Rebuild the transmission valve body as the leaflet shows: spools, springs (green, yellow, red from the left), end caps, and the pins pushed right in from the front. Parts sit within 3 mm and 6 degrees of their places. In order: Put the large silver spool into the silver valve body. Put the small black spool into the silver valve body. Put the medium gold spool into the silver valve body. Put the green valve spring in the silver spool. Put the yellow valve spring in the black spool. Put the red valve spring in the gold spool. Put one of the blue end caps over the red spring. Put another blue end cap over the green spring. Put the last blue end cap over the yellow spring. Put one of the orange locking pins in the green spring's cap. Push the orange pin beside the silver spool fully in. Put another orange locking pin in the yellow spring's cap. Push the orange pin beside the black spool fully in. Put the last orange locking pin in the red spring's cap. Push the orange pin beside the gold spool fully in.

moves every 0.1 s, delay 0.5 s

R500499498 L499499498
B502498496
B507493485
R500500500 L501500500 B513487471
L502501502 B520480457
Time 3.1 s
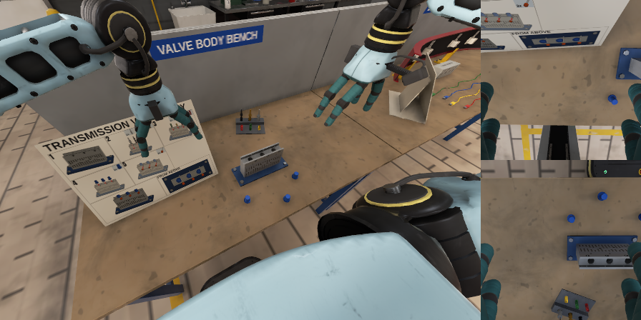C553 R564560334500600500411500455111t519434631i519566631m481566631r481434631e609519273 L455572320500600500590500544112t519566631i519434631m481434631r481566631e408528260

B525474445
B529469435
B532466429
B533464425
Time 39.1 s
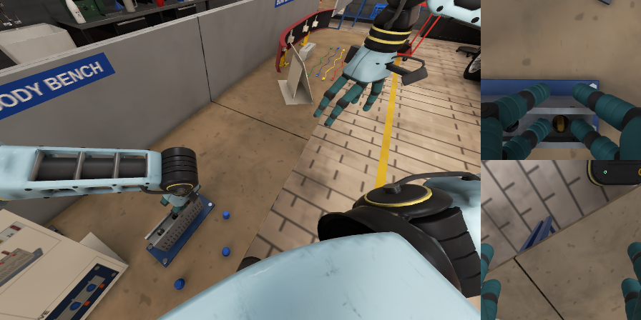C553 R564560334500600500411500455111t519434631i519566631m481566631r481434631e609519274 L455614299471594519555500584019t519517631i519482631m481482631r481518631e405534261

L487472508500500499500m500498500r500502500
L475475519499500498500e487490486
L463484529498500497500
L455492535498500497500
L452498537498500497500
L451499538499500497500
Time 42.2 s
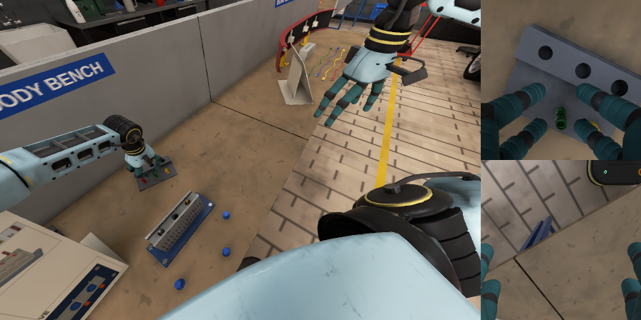C553 R564561334500600500411500455111t519434631i519566631m481566631r481434631e609519273 L410630336482598511555500584025t519520631i519479631m481480631r481520631e400552259

L499499499t500496500i500504500m500505500r500495500
Lt500496500i500504500m500505500r500495500
Lt500496500i500504500m500505500r500495500
Lt500496500i500504500m500505500r500495500
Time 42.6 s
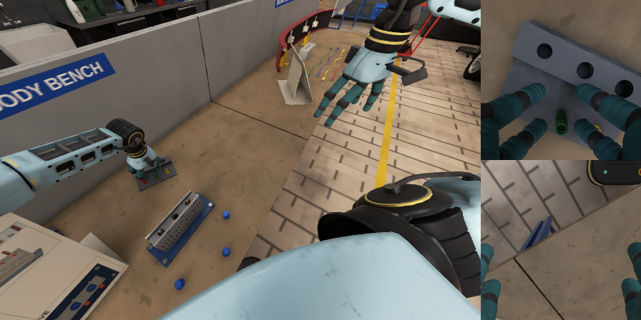C553 R564561334500600500411500455111t519434631i519566631m481566631r481434631e609519273 L410631335482598512555500584024t519520631i519480631m481480631r481520631e400552259

Lt500496500i500504500m500505500r500495500
Lt500496500i500504500m500500499r500500499
Lt500496500i500504500m500500499r500500499
Lt500496500i500504500
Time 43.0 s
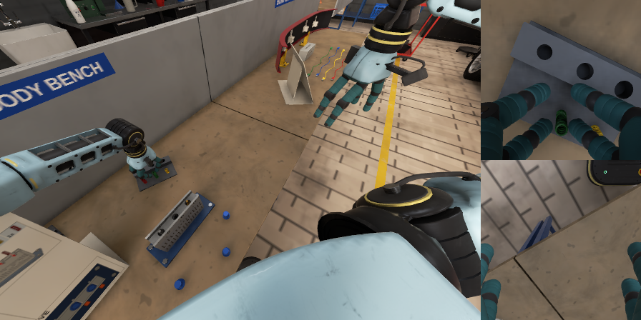C553 R564561334500600500411500455111t519434631i519566631m481566631r481434631e609519273 L410631336482598512555500584014t519515631i519484631m481486631r481514631e400552259

Lt500496500i500504500
Lt500496500i500504500m500500501
Lt500499500i500501500m500501500
Lt500498499i500504498m500506498r500494498
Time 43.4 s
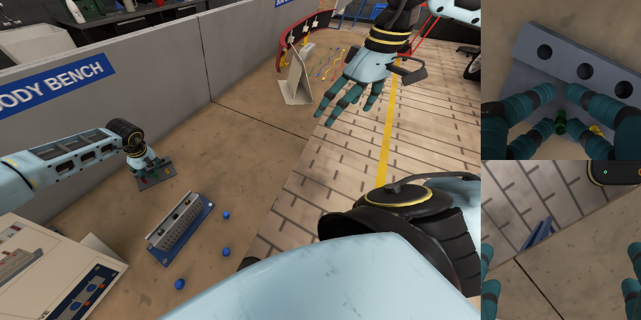C553 R564561334500600500411500455111t519434631i519566631m481566631r481434631e609519273 L410630336482598512555500584005t519510631i519489631m481487631r481513631e400552259

Lt500495497i500509495m500511495r500490496
L500494499t500493496i500511494m500513494r500487495
L500483499t500496498i500507497m500508497r500492497
L500468499t500499500i500502499m500503499r500497499e498483498
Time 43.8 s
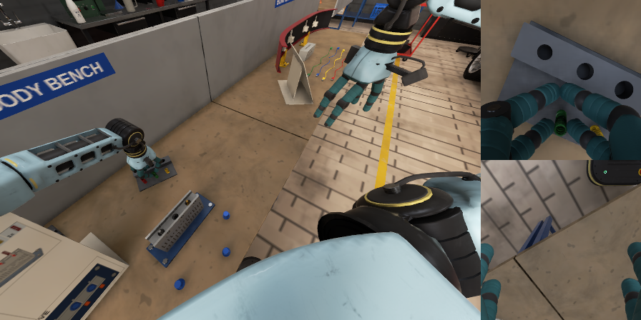C553 R564561334500600500411500455111t519434631i519566631m481566631r481434631e609519273 L410631336482598512555500584000t519506631i519492631m481486631r481513631e400552259

L499454498e497474496
L501443495t500500499i500501500e496470494
L504437490t500499499i500502499
L510444478
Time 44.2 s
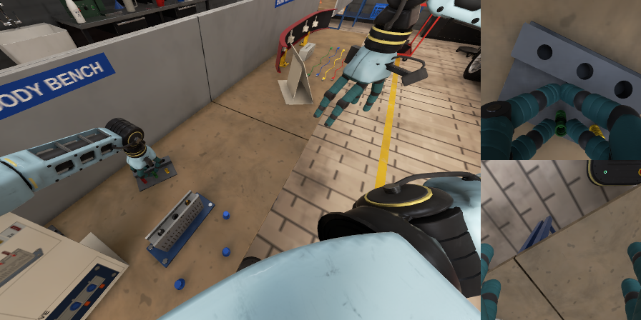C553 R564561334500600500411500455111t519434631i519566631m481566631r481434631e609519273 L410629336482598512555500584000t519505630i519494630m481489630r481512630e400551259

L519458462
L525475448
L530488440
L531496436
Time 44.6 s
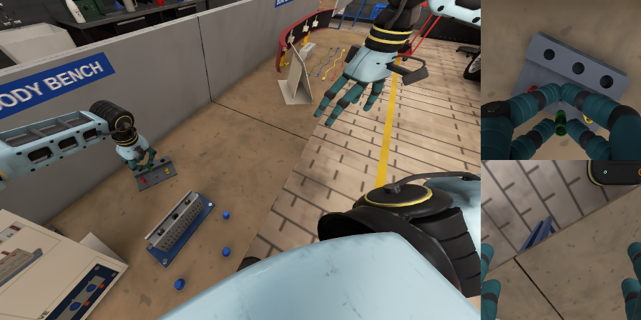C553 R564560334500600500410500455111t519434631i519566631m481566631r481434631e609519273 L411612335482598512555499584000t519506630i519493630m481488631r481512631e398542256

L532499435
L532500435498500499500e488492477
L532500436e491492480
L532501436e493493483
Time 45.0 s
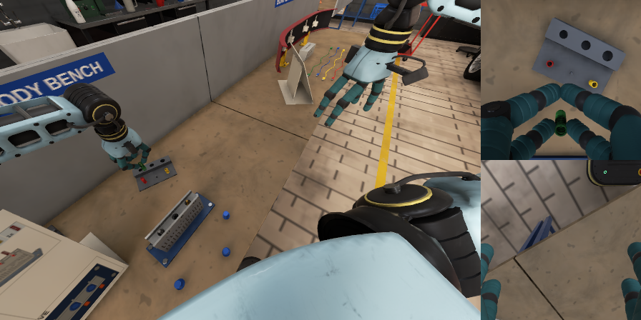C553 R564560334500600499411500455111t519434631i519566631m481566631r481434631e609519274 L420600318482597513555499584000t519506630i519493630m481488631r481512631e391534247

L532501436e495494486
L528504444
L520510458
L512512474
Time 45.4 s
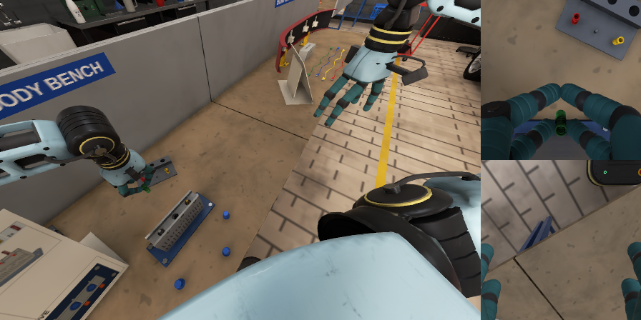C553 R564560334500600499411500455111t519434631i519566631m481566631r481434631e609519274 L429600299482598513555499583000t519506630i519493630m481488631r481512631e386532238

L506510486
hold
hold
hold
